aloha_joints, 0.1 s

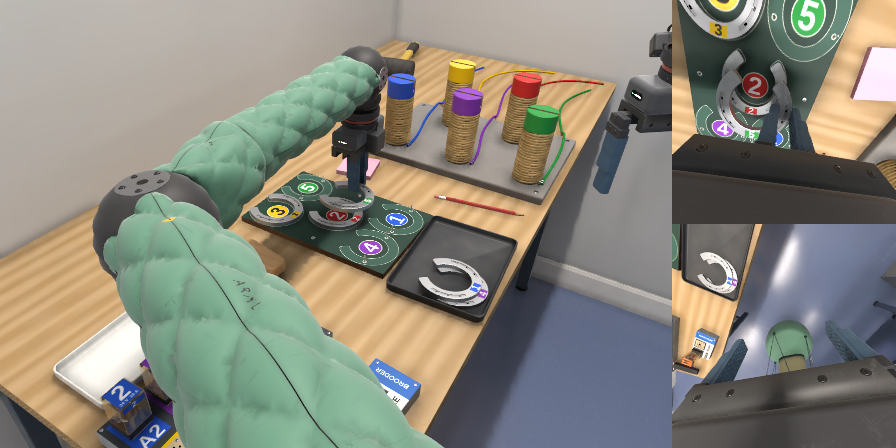R joints 96 41 -83 120 -81 97 -100, 636 -88 263, 0 0 -100, 0 -100 0, 110. L joints 81 29 -82 66 81 -90 88, 989 199 63, -1 0 -100, 78 -63 0, 16. Torso joints 612. Camera 142 364 592, 80 -12 -59, -14 -99 1
[1.413, 0.500, -1.434, 1.151, 1.421, -1.565, 1.537, 0.15, 1.670, 0.712, -1.445, 2.095, -1.418, 1.698, -1.745, 1.00, 0.612]

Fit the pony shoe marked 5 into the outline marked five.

[1.425, 0.438, -1.423, 0.957, 1.409, -1.557, 1.388, 0.00, 1.670, 0.713, -1.444, 2.096, -1.418, 1.697, -1.745, 1.00, 0.612]
